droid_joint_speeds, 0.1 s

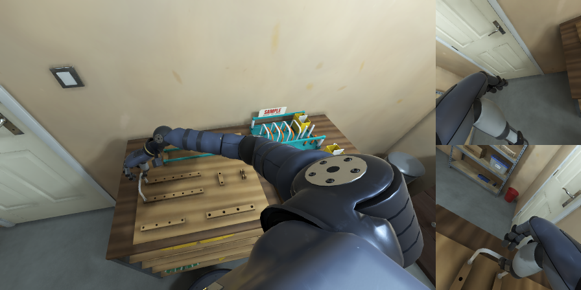R joints 45 27 -56 72 81 -47 -35, 597 -60 143, 0 20 -98, 52 84 17, 18, tips 15 31 124, 23 63 125, 6 64 126, -10 40 66, -22 40 59. L joints 24 62 9 141 67 -107 42, 393 318 429, 0 0 -100, -100 0 0, 96, tips 15 12 123, 21 -106 124, 4 -106 125, -13 -107 122, -28 -104 102. Torso joints 850. Base. Head -41 49. Camera 110 -50 758, 49 -44 -75, -66 -75 0

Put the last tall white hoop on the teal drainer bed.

[0.01, -0.02, 0.00, -0.03, 0.00, 0.00, -0.01, 0.81, 0.000, 0.000, 0.000, 0.000, 0.000, 0.000, 0.000, 0.000, 0.000, 0.000, 0.000, 0.000, 0.000, 0.000, 0.000, -0.02, 0.00, 0.01, -0.02, -0.01, 0.02, -0.03, 0.00, 0.000, 0.000, 0.000, 0.000, 0.000, 0.000, 0.000, 0.000, 0.000, 0.000, 0.000, 0.000, 0.000, 0.000, 0.000, 0.000, 0.000, 0.000, 0.00, 0.00, 0.00]
